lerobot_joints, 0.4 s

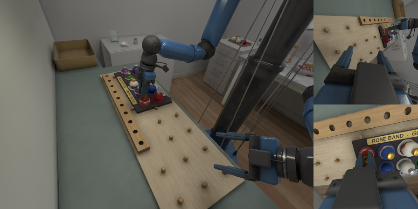R joints 12 6 102 0 -98 2, 497 -307 95, 17 -4 -99, -24 -97 0, 14. L joints 10 14 87 55 -97 -36, 546 110 166, 12 -81 -58, -64 -51 57, 75. Torso joints 808. Base. Camera 836 130 511, -53 -53 -66, -74 67 7
{"right_j1.pos": 12.2, "right_j2.pos": 5.9, "right_j3.pos": 101.6, "right_j4.pos": -0.3, "right_j5.pos": -97.5, "right_j6.pos": 1.5, "right_grip.pos": 15, "left_j1.pos": 9.6, "left_j2.pos": 14.3, "left_j3.pos": 87.1, "left_j4.pos": 55.2, "left_j5.pos": -97.3, "left_j6.pos": -36.5, "left_grip.pos": 80, "t1.pos": 808.0, "forward.pos": 0.0, "left.pos": 0.0, "turn_left.pos": 0.0}

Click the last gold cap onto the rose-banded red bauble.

{"right_j1.pos": 12.4, "right_j2.pos": 6.0, "right_j3.pos": 98.8, "right_j4.pos": -0.2, "right_j5.pos": -95.0, "right_j6.pos": 1.4, "right_grip.pos": 15, "left_j1.pos": 9.3, "left_j2.pos": 14.7, "left_j3.pos": 86.5, "left_j4.pos": 55.0, "left_j5.pos": -97.0, "left_j6.pos": -36.4, "left_grip.pos": 80, "t1.pos": 807.7, "forward.pos": 0.0, "left.pos": -0.1, "turn_left.pos": 0.0}
